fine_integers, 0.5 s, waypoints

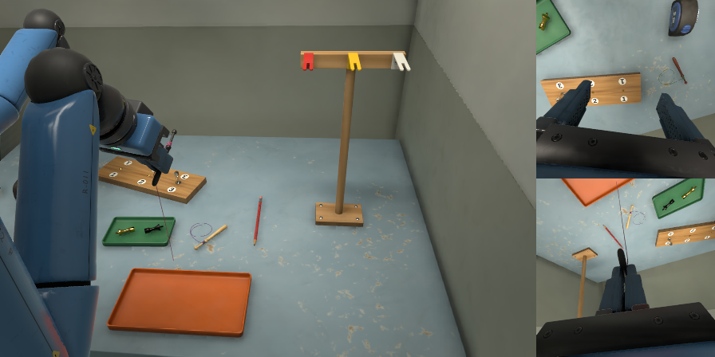R 382 -14 304, 55 17 -82, -30 95 0, 7. L 469 432 202, 0 0 -100, 0 100 0, 94. Base. Camera 63 -500 661, 63 52 -58, 62 -78 -3
38181,-1382,30446,-3894,25040,1169,746,46930,43232,20160,0,-31410,-5,9400,0,0,0

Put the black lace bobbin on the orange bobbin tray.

32764,2818,28087,-4721,26616,998,591,46941,43209,20163,0,-31414,0,9400,-4,1,0
